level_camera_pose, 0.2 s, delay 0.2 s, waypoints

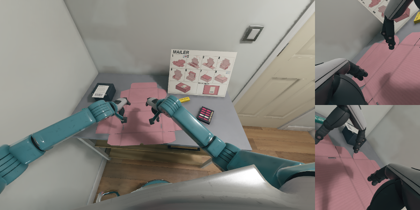R -28 535 375, -6 99 10, -51 -12 85, 96, tips 15 -12 123, 21 106 124, 4 106 125. L -182 534 373, 2 99 12, -15 12 -98, 96, tips 15 12 123, 21 -104 125, 4 -106 125. Base. Camera 626, 0 78 62, 100 0 0
R493634344494599510449488585096t500500500i500500500m500500500 L455633343502599512485512402096t500500500i500500500m500500500 B500500500

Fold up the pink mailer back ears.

R493643344494599510449488585096t500501501 L455643343502599512485512402096i500499500
